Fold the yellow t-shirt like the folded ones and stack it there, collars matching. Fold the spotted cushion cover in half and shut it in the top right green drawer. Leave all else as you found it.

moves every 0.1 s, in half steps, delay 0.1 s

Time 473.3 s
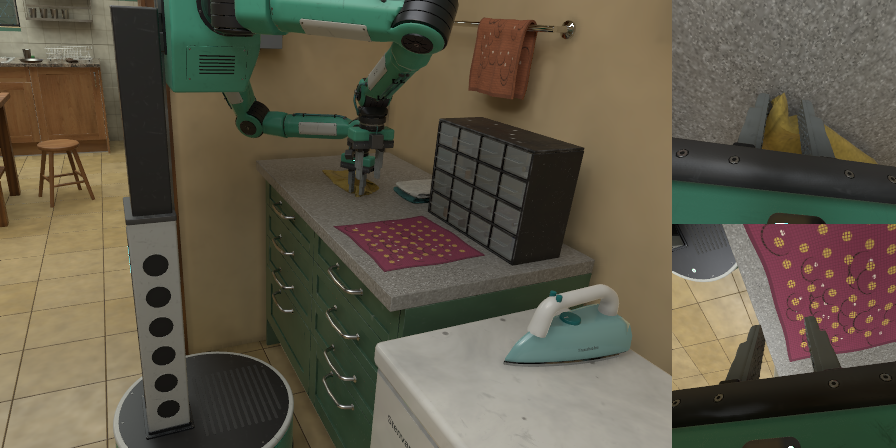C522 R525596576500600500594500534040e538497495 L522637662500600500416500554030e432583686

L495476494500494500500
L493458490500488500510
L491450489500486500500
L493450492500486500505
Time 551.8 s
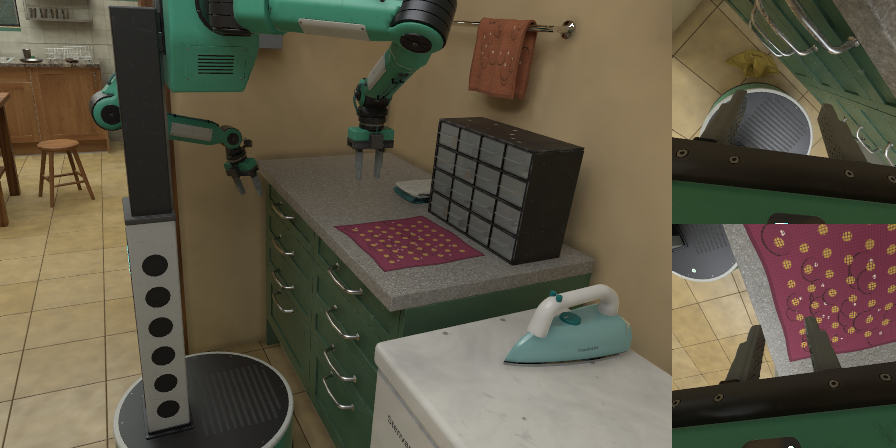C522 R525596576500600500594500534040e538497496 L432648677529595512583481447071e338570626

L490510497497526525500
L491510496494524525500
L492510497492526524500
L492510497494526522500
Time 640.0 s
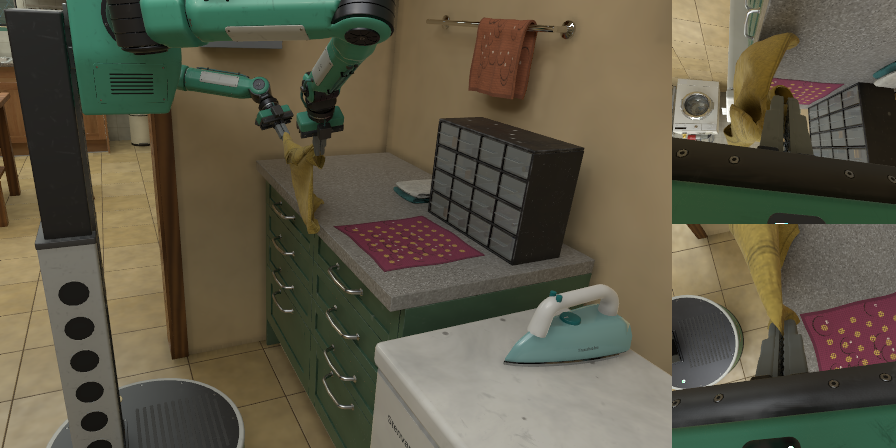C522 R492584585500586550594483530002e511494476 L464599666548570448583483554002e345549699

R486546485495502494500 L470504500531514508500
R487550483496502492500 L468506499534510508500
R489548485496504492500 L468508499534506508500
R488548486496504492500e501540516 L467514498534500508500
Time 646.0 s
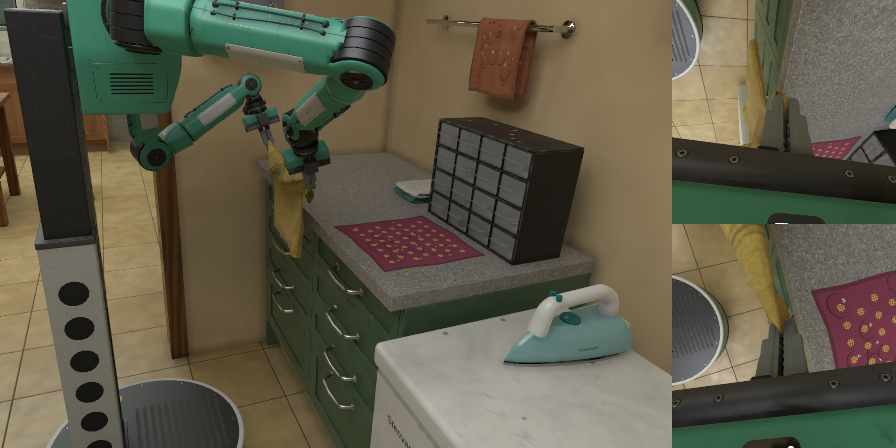C522 R488606580511589544592475529002e511512480 L451606667536592485588472538002e363600632

hold
hold
hold
hold
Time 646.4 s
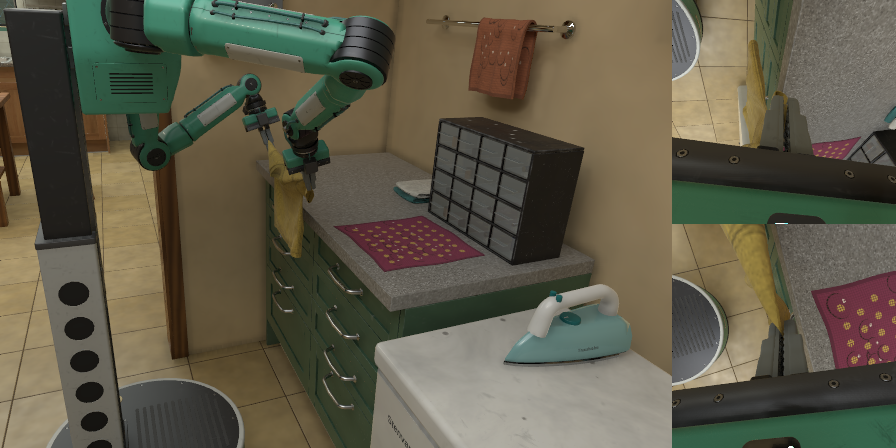C522 R488606581511589544592475529002e511512480 L451606667536592485588472538002e362600632

hold
B500501500
B500508500
B500520500
B500534500
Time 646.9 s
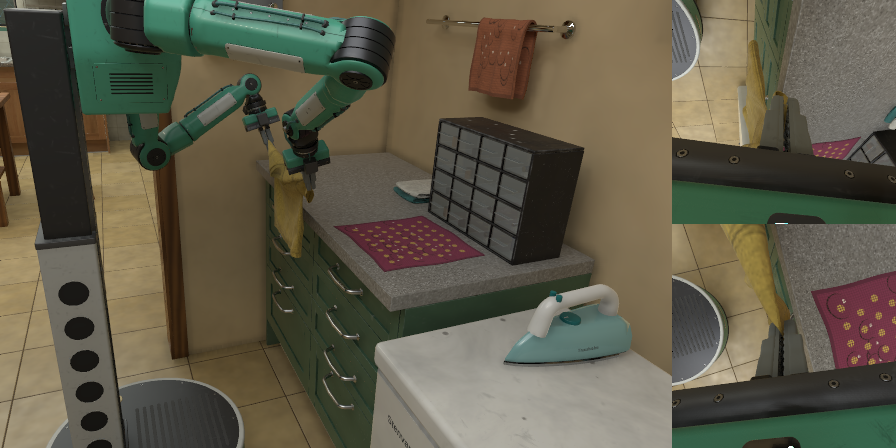C522 R488606581511589544592475529002e511512481 L451606667535592485588472538002e362600634

B500546499
B500555499
B501559500
B501560500
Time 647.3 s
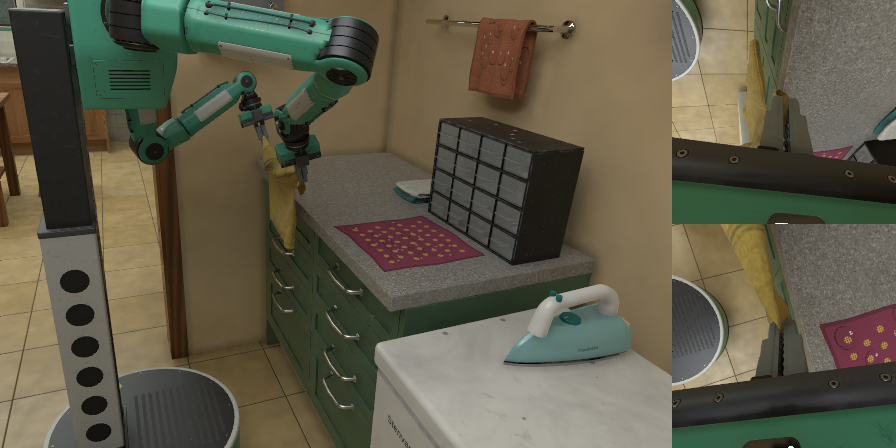C522 R480606599511589544592475529002e503513499 L444606685535592485588472538002e355600651

B500556499
B500549499
B500539500
B500527500
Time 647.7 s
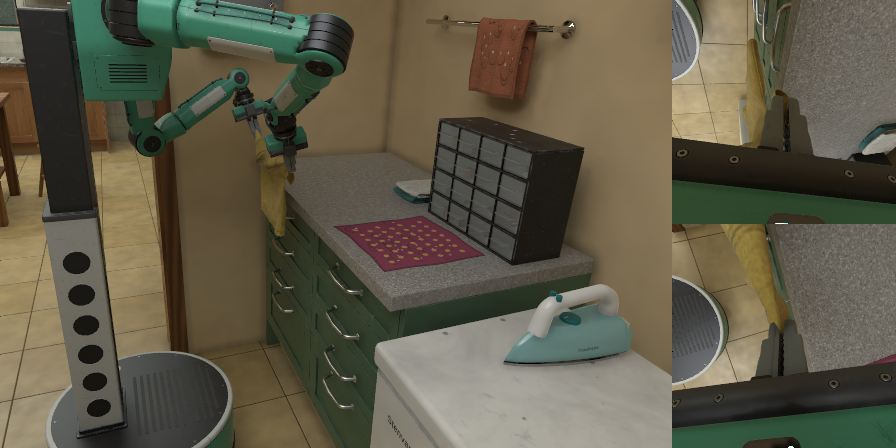C522 R471606622511589544592475529002e494512520 L434606708536592485588472538002e345600673

B500512500
hold
hold
B500500500
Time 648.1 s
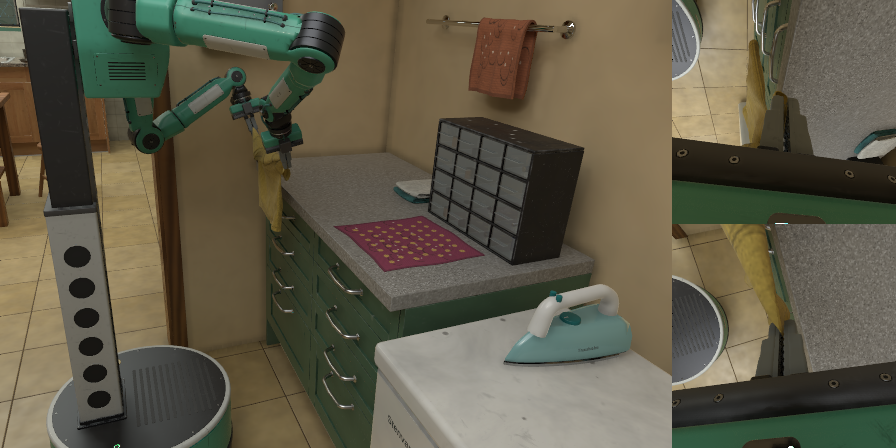C522 R468606628511589544592475529002e491512526 L431606714536592485588472538002e343600679

hold
hold
hold
hold
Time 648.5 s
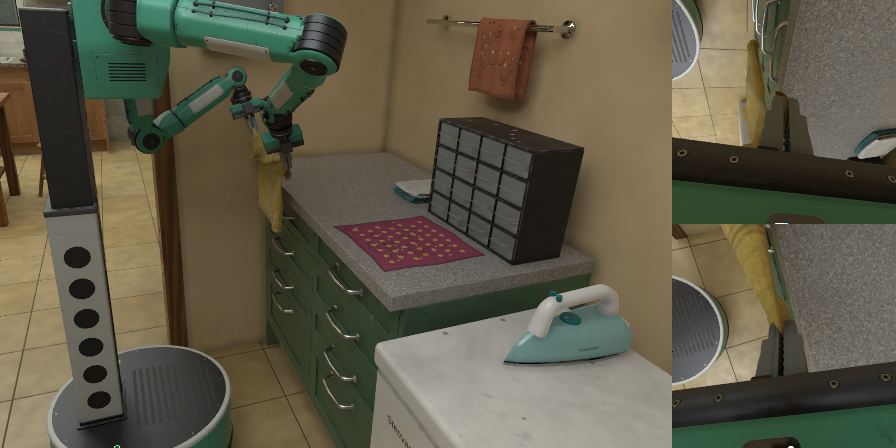C522 R468606627511589544592475529002e491512527 L431606714535592485588472538002e343600680

hold
hold
hold
R497498500
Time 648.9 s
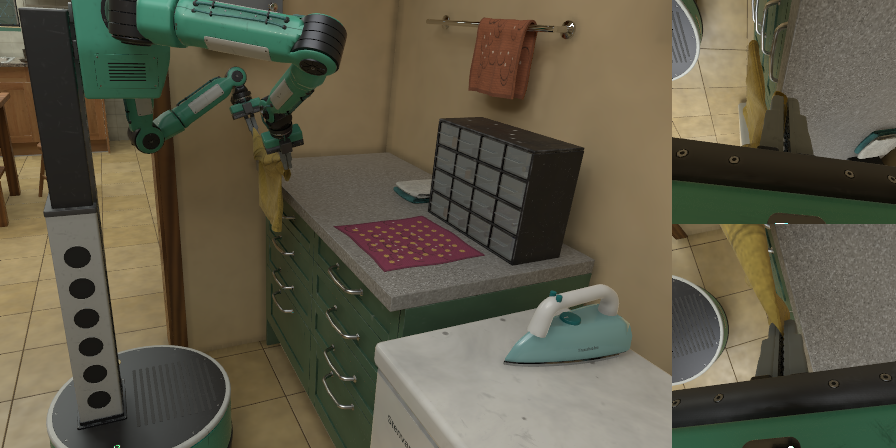C522 R468606627511589544592475529002e491512527 L432606714535592485588472538002e343600680

hold
hold
hold
hold
B507500500
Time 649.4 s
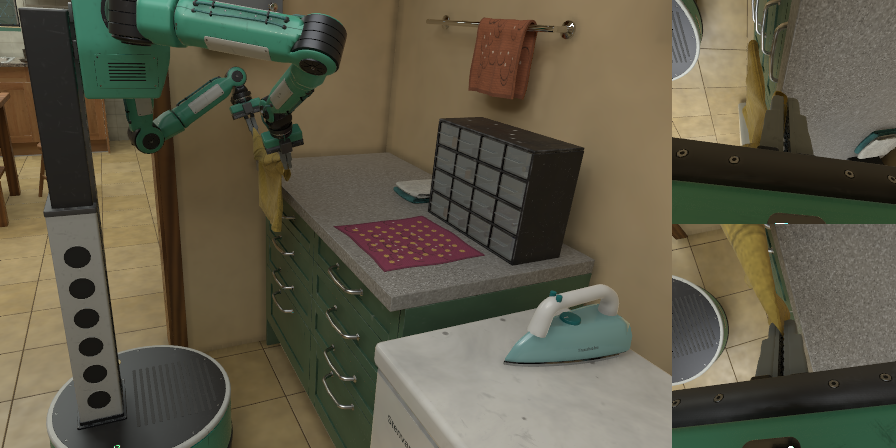C522 R468606628511589544592475529002e491512527 L431606714535592485588472538002e343600680

B519501500
B532501501
B540501501
B544500501
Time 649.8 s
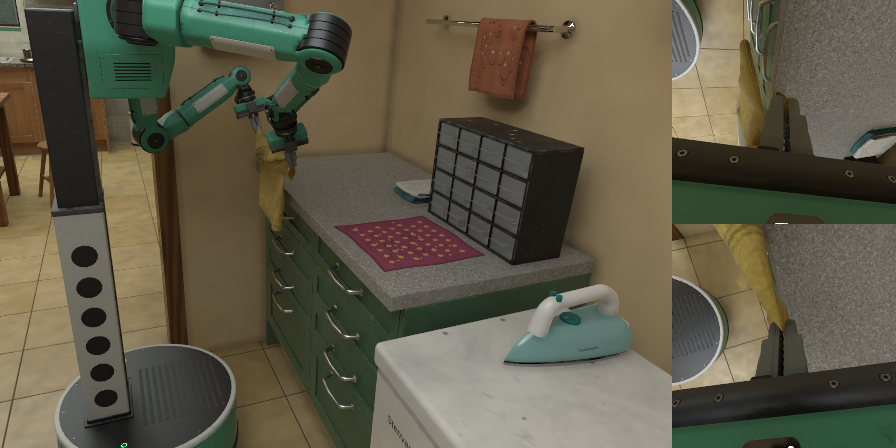C522 R474605630511589544592474529002e498512530 L437605716536592485588472538002e350600683

B542500501
B535500501
B523501501
hold
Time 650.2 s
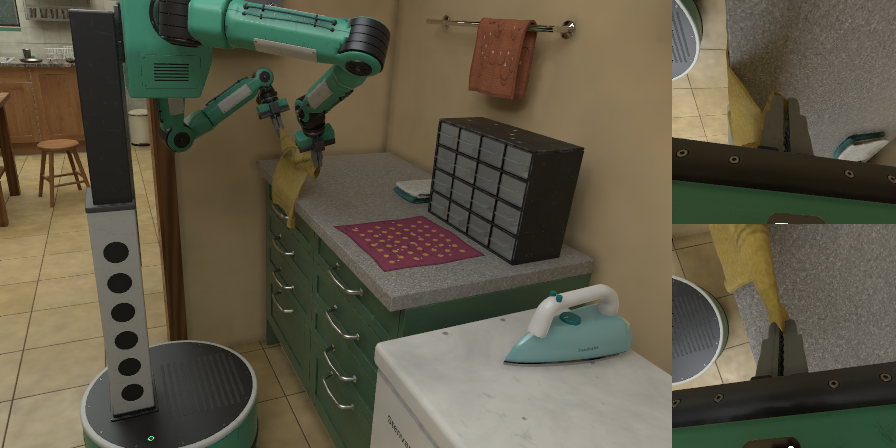C522 R492606639510589544592475529002e514512538 L455606725535592485588473538002e365600690

hold
hold
hold
hold
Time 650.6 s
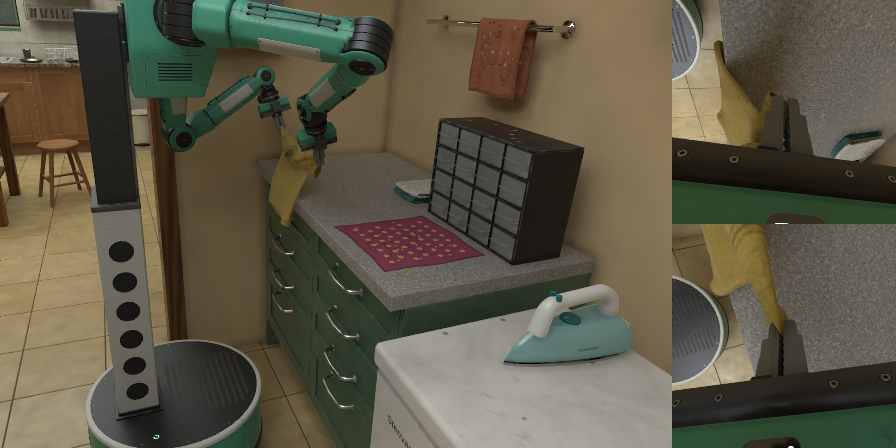C522 R492605639511589544592474529002e516513539 L455605725536592485588472538002e366600691

hold
hold
hold
hold
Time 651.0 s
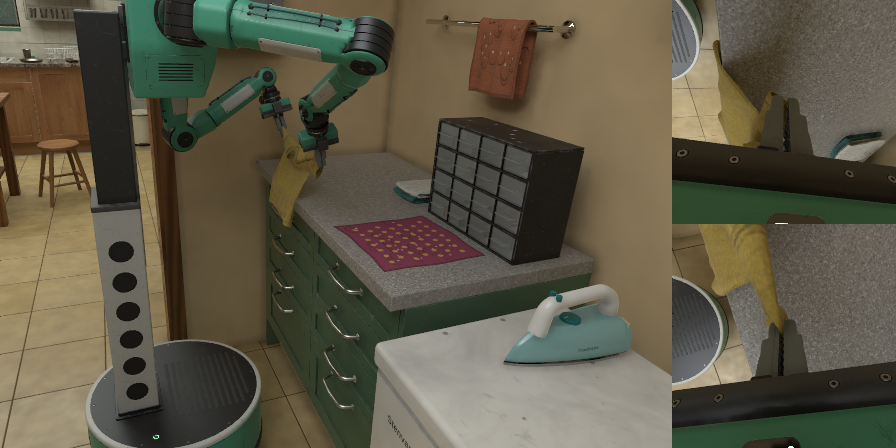C522 R493606640510589544592475529002e516512539 L456606726535592485588472538002e367600691

hold
hold
hold
hold
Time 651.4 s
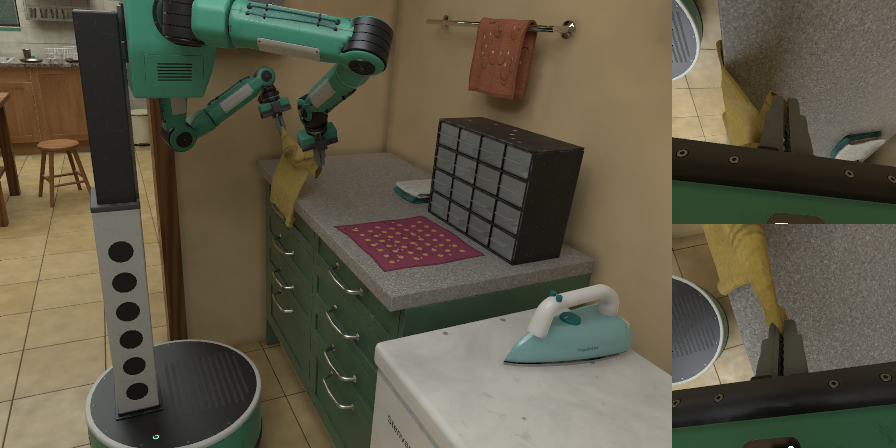C522 R493606639511589544592475529002e516512539 L456606725536592485588472538002e367600691

hold
hold
hold
hold
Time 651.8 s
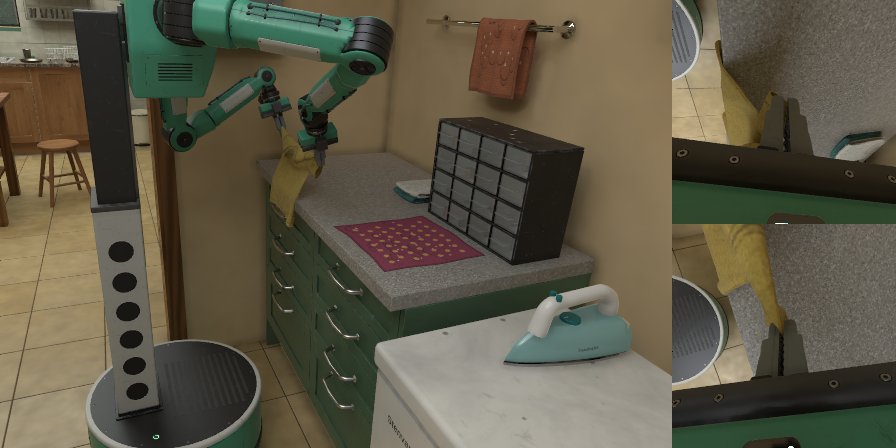C522 R493606639511589544592475529002e516512539 L456606725536592485588472538002e367600691

hold
R504504501499500502500 L506504502499500502500e505496514
R512510504498500503500 L511510505499500504500e506494529
R520516507495498504500 L517516510500500507500e508490540
